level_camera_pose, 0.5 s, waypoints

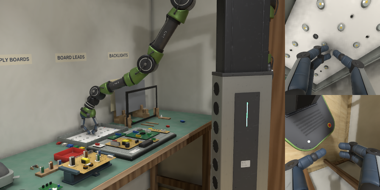R 568 665 1639, -67 74 2, -71 -65 28, 28, tips 0 -23 129, 12 22 131, -12 22 131. L -316 462 1666, 7 100 2, -99 8 -11, 6, tips 0 9 145, 12 -18 146, -12 -10 145. Base. Camera 1267, 0 15 99, 100 2 0
R642666660433574502429435528028t500500500i500500500m500500500 L421615667507600502401508489006t500500500i500500500m500500500 B500500500

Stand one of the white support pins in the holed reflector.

L421614666507600502401508489000t500497499m500504499
